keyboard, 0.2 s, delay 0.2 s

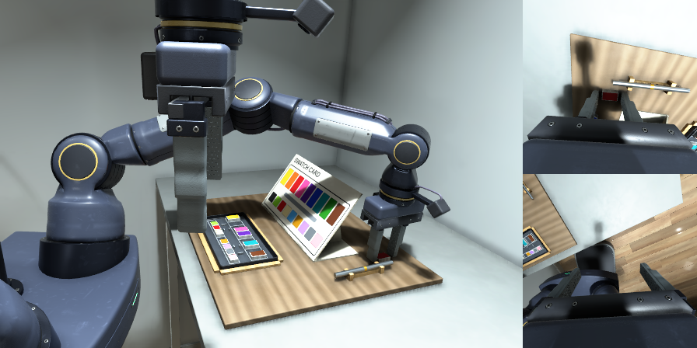R -47 118 317, 0 100 0, 1 0 -100, 110. L 255 374 673, -4 99 10, -91 0 -42, 41. Base. Camera 406, 1 31 95, 100 -4 0

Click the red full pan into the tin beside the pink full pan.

L> x40
